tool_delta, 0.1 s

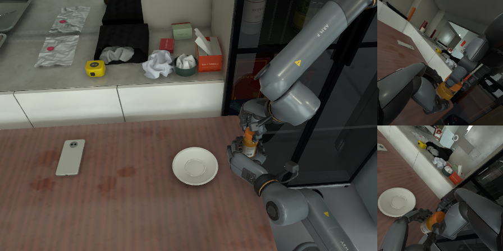R 166 583 516, 1 100 2, -33 -1 94, 29, tips 16 21 123, 25 65 124, 6 69 124, -14 61 121. L 166 632 511, 26 24 93, 96 -1 -27, 35, tips 16 -17 124, 25 -68 125, 6 -69 124, -14 -65 120. Camera 1542, -1 73 68, 100 1 0

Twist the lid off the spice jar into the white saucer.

R500498499501501460485t503531489i498482494m500486496r500500500 L500499501500500499485t505464490i499518494m500512496r500503500
